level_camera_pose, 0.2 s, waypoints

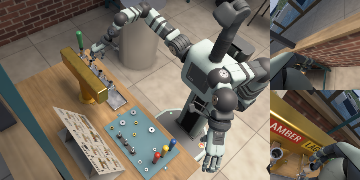R -150 951 895, 0 100 0, -98 0 -22, 30, tips 13 16 106, 20 64 107, 5 53 102, -8 34 55. L 273 695 249, -1 100 -1, 8 1 100, 81, tips 13 10 103, 18 -89 104, 3 -89 105, -11 -90 102. Base. Camera 1237, 5 81 58, 100 -7 0
R462738474500600500402500478030t500500500i500500500m500500500r500500500 L568674312499600499508501600081t500500500i500500500m500500500r500500500 B500500500

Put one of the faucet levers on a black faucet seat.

R463738474500600500402500479056t500474498i494524497m500484468 L568674312499600500508500600081
